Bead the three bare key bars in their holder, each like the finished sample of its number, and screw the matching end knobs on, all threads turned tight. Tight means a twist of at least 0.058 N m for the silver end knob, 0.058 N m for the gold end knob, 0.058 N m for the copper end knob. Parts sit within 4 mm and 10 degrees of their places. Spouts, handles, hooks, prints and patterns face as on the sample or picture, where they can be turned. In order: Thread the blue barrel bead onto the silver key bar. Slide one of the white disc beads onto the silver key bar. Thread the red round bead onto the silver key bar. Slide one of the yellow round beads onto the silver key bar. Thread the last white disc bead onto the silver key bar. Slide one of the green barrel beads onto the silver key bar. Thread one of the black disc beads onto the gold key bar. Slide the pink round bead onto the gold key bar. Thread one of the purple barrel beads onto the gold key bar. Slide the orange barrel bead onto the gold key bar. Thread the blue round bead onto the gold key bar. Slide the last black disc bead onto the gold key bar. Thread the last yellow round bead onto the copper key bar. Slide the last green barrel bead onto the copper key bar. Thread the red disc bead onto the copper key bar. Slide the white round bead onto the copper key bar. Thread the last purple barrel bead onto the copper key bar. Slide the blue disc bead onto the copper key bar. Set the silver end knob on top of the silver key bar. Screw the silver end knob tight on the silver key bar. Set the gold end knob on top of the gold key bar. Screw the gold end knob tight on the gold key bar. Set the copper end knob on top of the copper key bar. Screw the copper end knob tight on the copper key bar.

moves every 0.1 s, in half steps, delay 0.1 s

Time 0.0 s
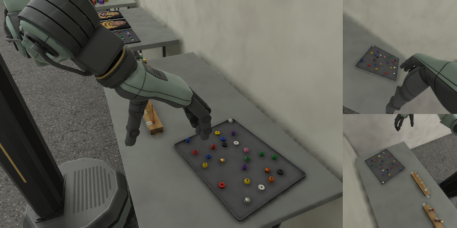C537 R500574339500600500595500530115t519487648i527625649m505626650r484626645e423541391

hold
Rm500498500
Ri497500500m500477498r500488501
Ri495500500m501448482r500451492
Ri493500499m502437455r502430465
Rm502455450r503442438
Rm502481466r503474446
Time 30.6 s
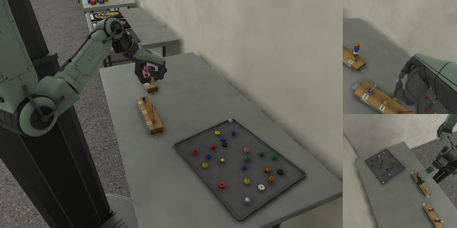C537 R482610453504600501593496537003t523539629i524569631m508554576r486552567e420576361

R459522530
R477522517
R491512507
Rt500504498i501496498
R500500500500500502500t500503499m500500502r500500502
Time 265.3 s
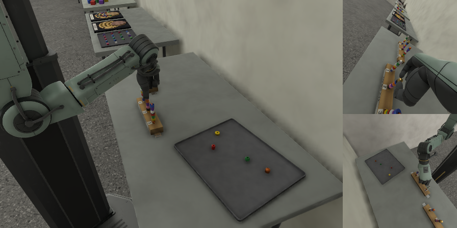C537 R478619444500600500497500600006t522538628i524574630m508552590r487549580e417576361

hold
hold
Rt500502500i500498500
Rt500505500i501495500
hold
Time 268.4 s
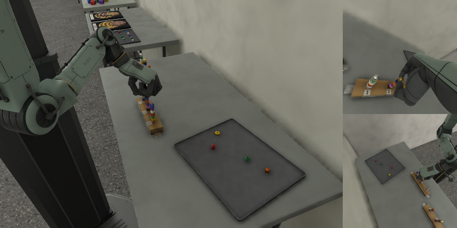C537 R477620442501600501598500479003t522540629i524570630m508554576r487551568e421576363

R498498498498536502500t503511495i502491496
Rt500501500i500499500
R500500498498504500500t500499500i500501500
hold
Rt500499500i500502500
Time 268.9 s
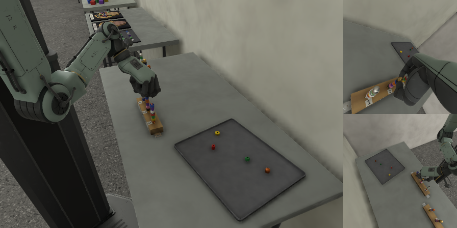C537 R477620442500600500587500451003t522540629i524570630m508554576r487551568e424576372

R500500500t500499500
hold
hold
R500498500500494500500
R500496500500480500500m500500501r500500501
R502498500500458500500i499501500m500499505r500499504
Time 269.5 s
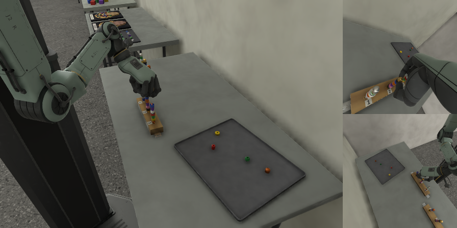C537 R477620442500600500588499452005t522538629i524572630m508554576r487551568e423576371

R502500500500434500500t500501500m500499505r500498505
R502500498502422500500m500500507r500499506
R502498498502424500500i500501500m500500507r500499506
R502498500502432500500r500499504
R502500502502436500500m500500502
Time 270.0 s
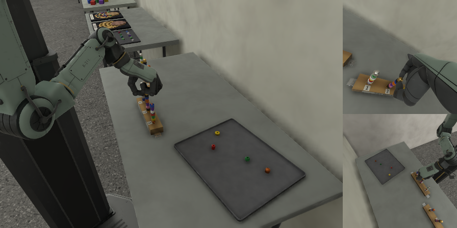C537 R478620442500600499600500509005t522539629i524573631m508553584r487550575e418576356

R502500502502440498500
R502500502502444498500
R500500500500448500500
R500500502500450500500m500500501
R502500502502448500500r500500501
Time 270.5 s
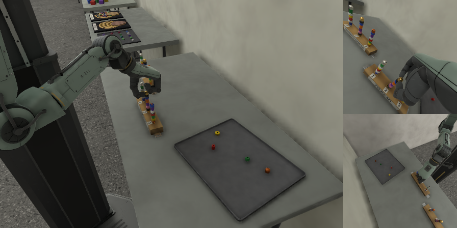C537 R478620442500600499583500556005t522539629i524574631m508553586r487549577e411575349

R502500502502448500500m500500502r500500502
R502500502502450500500
R500500500500450500500
R500500500500446500500
R502500502500442502500
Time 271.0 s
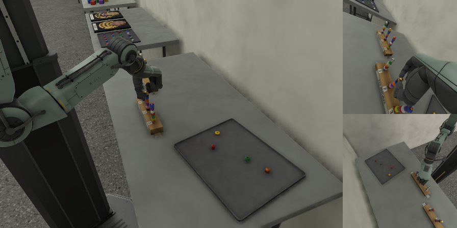C537 R478620443501600500542500591005t522539629i524574631m508553588r487549579e410575353

R500500502500440502500
R500500502500440500500m500500501
R500500502500460500500
hold
hold
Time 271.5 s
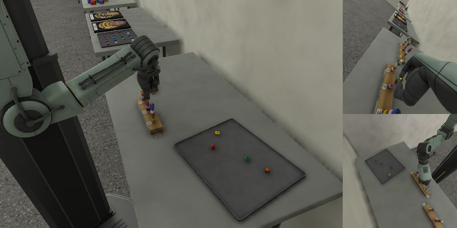C537 R478620444501600501493499600005t522539629i524574631m508553589r487549579e417576362

R500500500i500499500r500500501
Ri500495500
hold
Ri500495500
Rt501503498i501498498
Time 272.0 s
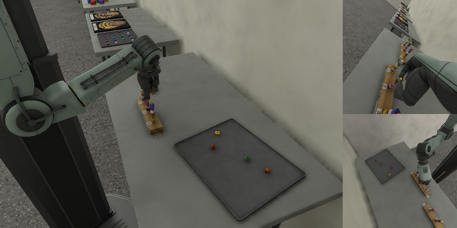C537 R478620444500600500493500600004t522539629i524570631m508553589r487549580e418576362

Rt502511495i502492495m500500498r500500497
Rt502517491i503486491m500500496r500500496
Rt502519491i503483490
Ri503484491m500500496r500500497
R500504500498514500500t502514494i502488494m500500496r500500497
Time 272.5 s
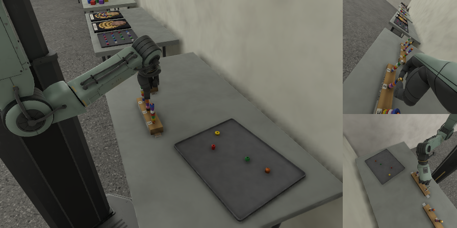C537 R478620444500600500493500600002t522540629i525570630m508553585r487549576e418576362

R500512500498530500500t501509496i501491496m500500496r500500497
R500512498500544500500t502511495i502490495m500500496r500501497
R498510498500552500500t502513494i502488494m500500496r500501497
R498508498500556500500t502514493i502486492r500501497
R498508498500556500500t503516492i503485491m500501497r500501497
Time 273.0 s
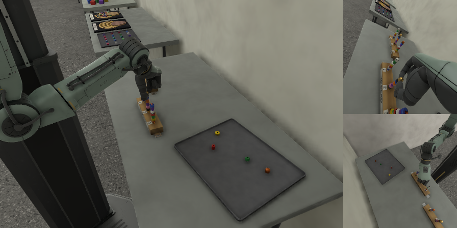C537 R478621443500600500528500596002t522540628i524570631m508553579r487550571e412576357

R498508498500554500500t503518491i504483490r500501497
R498506498498552498500t503519491m500501498r500501498
R498508498498552498500r500501499
R498508498500552500500
R499508496500552500500
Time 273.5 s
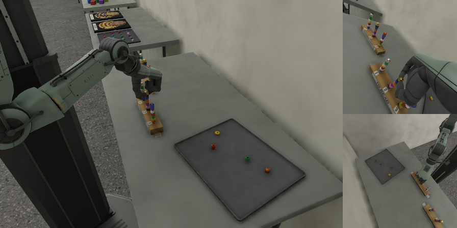C537 R478620443500600500571500571003t519540629i524570630m508554576r487551567e410574349

R498508498498552500500
R498508498498550500500
R496508499498554500500
R496508499498562500500
R496508499498566500500t508519490
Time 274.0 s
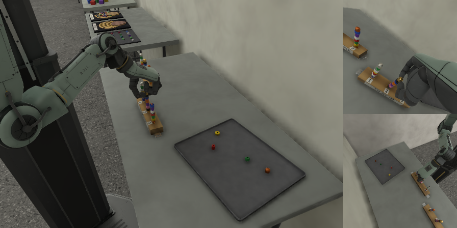C537 R478621442500600500596500528002t517541628i524569630m508554576r487552567e415575350

R496508501498572500500
R495508503498580500500
R495504505498578500500
R497498508498560500500
R499496508498538500500
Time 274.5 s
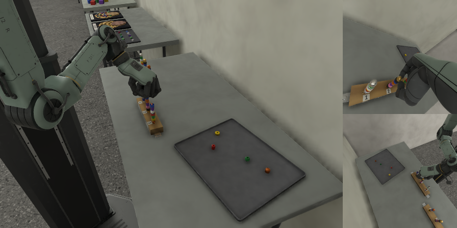C537 R477621441500600500592500461000t518542628i525568629m508554576r487552567e422576366

R501496508498518500500
hold
Rt509517490i503485492
hold
R500500502
hold
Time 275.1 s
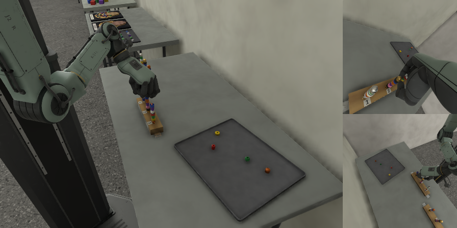C537 R477621441500600499587499450000t518542629i525568630m508554576r487552567e423576371

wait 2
Rt506513493i501490494
Rt502504498i500497498
Rt500499500i501500500
Ri501501500
Rt500498500i500501500
Ri500501500
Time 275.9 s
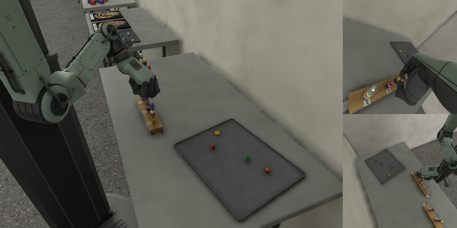C537 R477620441501600499587499450001t519541629i525569630m508554576r487552567e423576371

Rt501496500i500503500
Ri500504500
Rt500498500
Rt501500500i499502500m500499506r500498505
R502500500500496500500t502501500m500498509r500497507
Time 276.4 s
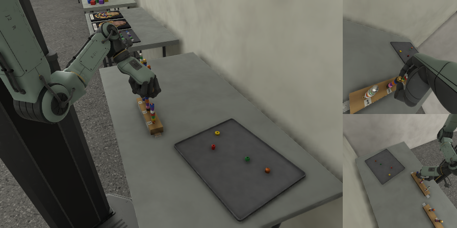C537 R477621441501600499587499450007t520538629i525573630m508554576r487552567e423576371

R504496503500484500500t502501500m500498509r500497508
R503494505500466500500m500500507r500499507
R503496505502442500500t501501500
R504498503502424500500
R502500498500422500500
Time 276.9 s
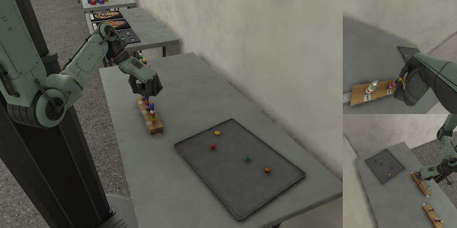C537 R477620442500600500597500475005t521538629i524574630m508552587r487548578e421576365

R500500498500430500500
R502500502502436500500
R502500502502438500500
R500500500502442500500
R500500500502448500500
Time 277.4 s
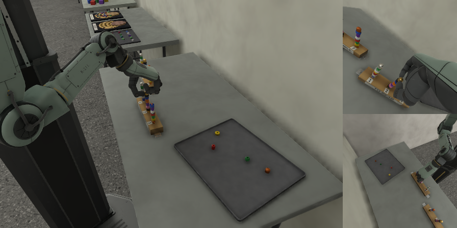C537 R478620442500600499592501540005t522539629i524574630m508553588r487548579e414575350

R502500502502450500500
R502500502502448500500m500500501
R500500502502448500500
R500500502500450500500
R502500500500450500500
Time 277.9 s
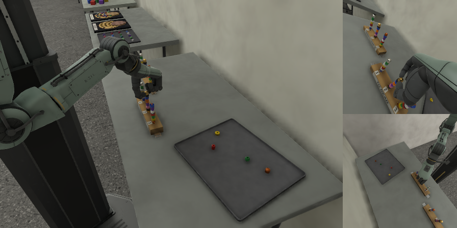C537 R478620443500600500561500579005t522539629i524574630m508552589r487548579e409575350

R502500500500448500500
R500500502500444500500
R500500502500440500500
R500500502500438502500
R500500502500454502500
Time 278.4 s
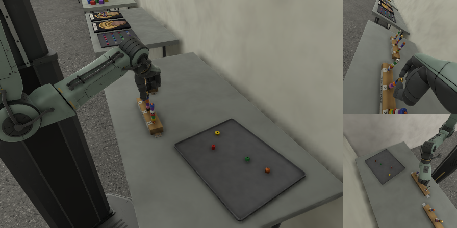C537 R478620443501600500514500599005t522539629i524574630m508552589r487548579e413576358

R502500500500480502500
hold
Rm500500501r500500501
Ri500497501
Ri500496501
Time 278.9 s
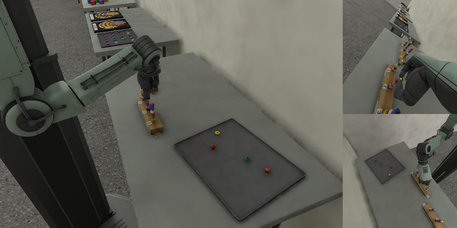C537 R478620443500600500493500600005t522539629i524574630m508552589r487548579e418576362

Ri500495500
Ri500495500
Rt501504498i501496497m500500499
Rt501512495i502490494m500500497r500500497
Rt502518491i503484489m500499496r500500496
Rt502518491i504483489m500500496
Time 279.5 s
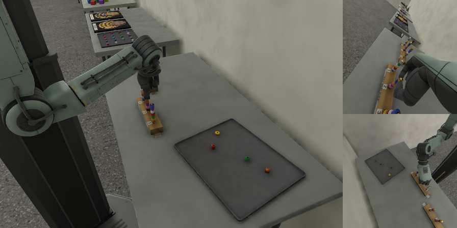C537 R478620444500600500493500600003t522539629i524570631m508552589r487548580e418576362

R498502500500508500500t502519490i500482489m500500496r500500497
R498508500500524498500m500500496r500500497
R502512498498540498500t505520490m500500496r500500497
R505512497498550500500m500500496r500501497
R505512497500556500500m500500496r500501497
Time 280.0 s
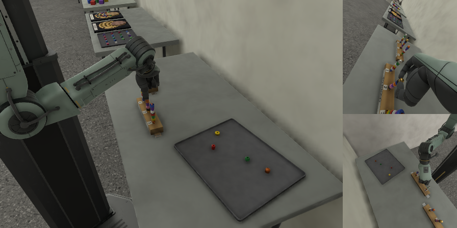C537 R477620444500600500509500600002t519540629i525569631m508552582r487548573e414576359

R505512497500558500500
R505510495500556500500t509521490m500501497r500501497
R505510495498554500500
R507510493498554500500t509521489i502483491m500502498r500501498
R507508491500554500500
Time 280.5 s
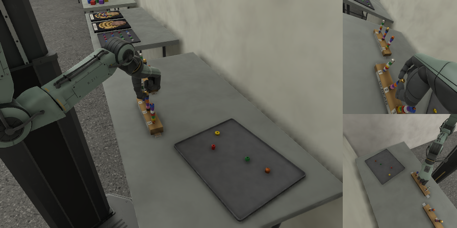C537 R477620444500600500557500582002t517539629i526568630m508553576r487550569e410575351

R506508489500554500500t509521488i502485492r500501499
R506508489498552500500
R506508487498554500500t506520490i503484491
R506508485498558500500t504520489
R505504483498562500500t499513493i502487493
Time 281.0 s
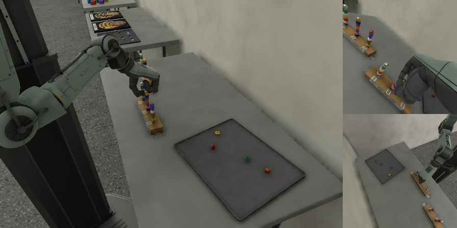C537 R477621445500600500589500546000t526548626i526563627m508555575r487551567e414575350

R503502482500566500500i502488494
R503504480500570500500i502488494
R503504482498578502500t500515492i502487493
R501504482498582502500
R499500480498566502500
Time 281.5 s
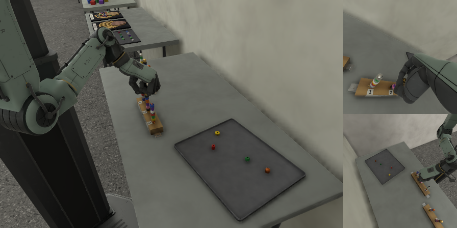C537 R477621445500600501599500484000t525547626i526561627m508555575r487551567e421576363

R497496477498544502500t501516491i503487492
R495496479498524500500t501517491i503487492
R495498481498508500500t501519490i503486491
hold
Rt501520489i503485489
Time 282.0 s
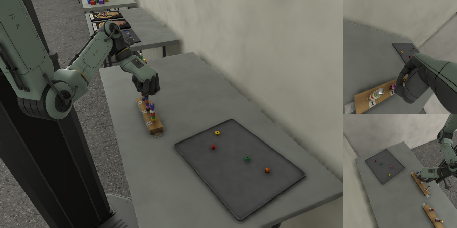C537 R478620444500600500587500451000t525547628i526559629m508554575r487551567e424576373

R499498496500500500500
hold
Ri504484488
Rt501520488
hold
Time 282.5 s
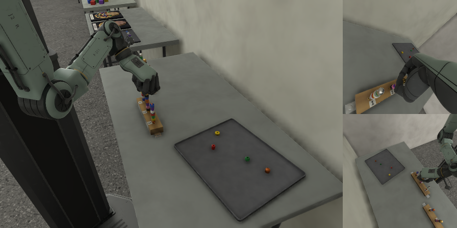C537 R478620445500600500587500451000t525549629i526560630m508554575r487551567e424576374

Ri504483487
Rt501519487i504484487
R498500498
Rt501518487i504485487
Rt501517487
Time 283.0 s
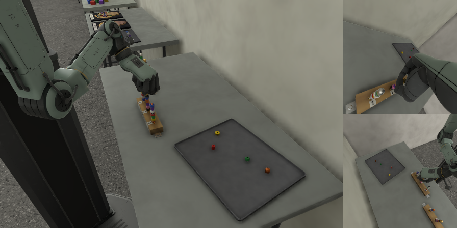C537 R478620445500600500587500451000t524549629i526560630m508554575r487551567e424576375

R501498496t501516487i504486487
R500500500i504487488
Rt501515487
Rt501514488i504488489
Ri504489489
Rt500512489i504490490
Rt499504493i502498495m500500502r500499503
R498498498t498491499i500511501m500499508r500499506
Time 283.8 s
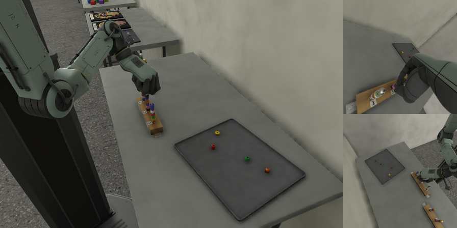C537 R478620445500600500587500451000t525549627i526561628m508555575r487551567e424576375

Rt497483502i499519504m500496510r500497511
Rt497484503i498519505m500498509
Rt499492502i498509502m499500507r500499506
Rt500499500i499501501
Rt500502499i499497500m500501502
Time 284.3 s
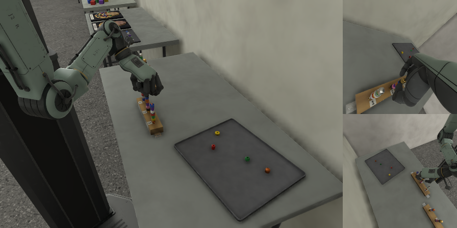C537 R478620445500600500587500451014t522533628i524581631m508552588r487548579e424576375

Rt500503500i500497500
Rt500503500i500497500
hold
Rt500502500i500498500
hold
Rt500501501
Ri500499499
Rt500501501
Ri500499500
Ri500499500
hold
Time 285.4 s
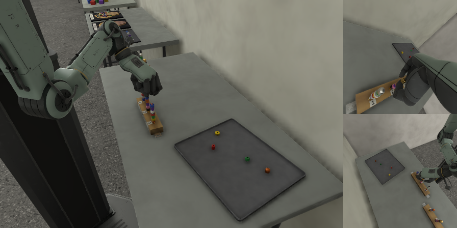C537 R478620445500600500587500451006t522538629i524574631m508553589r487548580e424576375

hold
R500500498500496500500
R498498486500484500500
R497498477500466500500
R498500484500442500500
R501500494500426500500
R502500500500424500500
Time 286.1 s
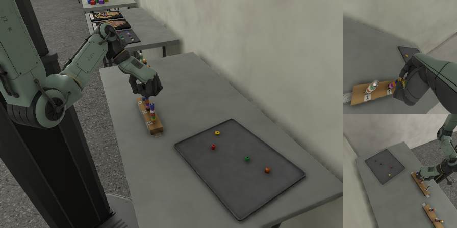C537 R477620442500600500597500475006t522538629i524574630m508553589r487548580e421576364

R504500503500426500500
R502500502502432500500
R502500502502440498500
R502500500502444498500
R502500500502446500500
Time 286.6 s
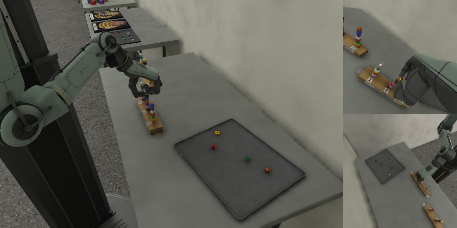C537 R478620442500600499591500540006t522538629i524574630m508553589r487548580e414575350

R502498502502448500500
R502500502502450500500
R500500502502456500500
R500500502500476500500
hold
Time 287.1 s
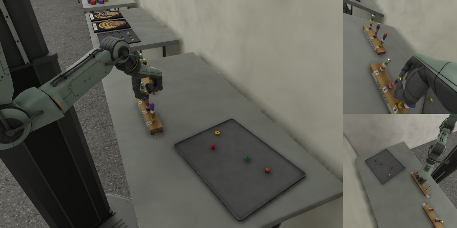C537 R478620443500600500562500578006t522538629i524574630m508553589r487548580e409574350

R500500500
Rt500499500i500498500
Ri500495500
hold
Ri500495500
Rt500501500i500499500
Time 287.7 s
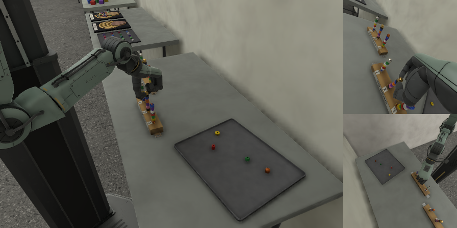C537 R478620443500600500560500580004t522538629i524569631m508553589r487548580e409575350

Rt501508496i501493496m500500498r500500498
Rt502515493i503487492m500499496r500500496
Rt502518491i503483490
R498502498500504500500m500500496r500500496
R498508500500518500500t502519491i502482489m500500496r500500497
R498512500500532500500m500500496r500500497
R498512498500542500500m500500496r500501497
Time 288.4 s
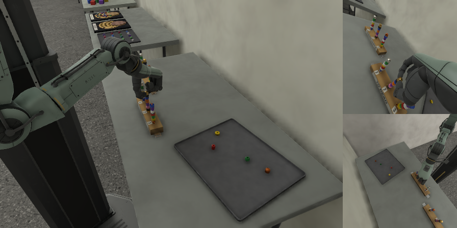C537 R478620443500600500565500576002t522540628i528569631m508552584r487548574e409574350

R499512496498550502500m500500496r500501497
R501512494498552502500
R499512492498554500500t508520490m500501497r500501497
R500510490498560500500
R500510490498566502500
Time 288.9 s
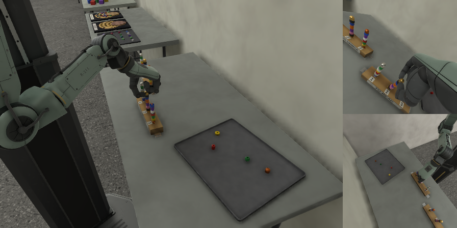C537 R478620443500600501591499541003t517539629i524569630m508552578r487550570e414575350

R498510488498568502500t509521489i504483490m500501499r500501498
R496510485498576500500
R494508485498584502500
R495506483498574502500
R493500483496554501500t506520489r500501500
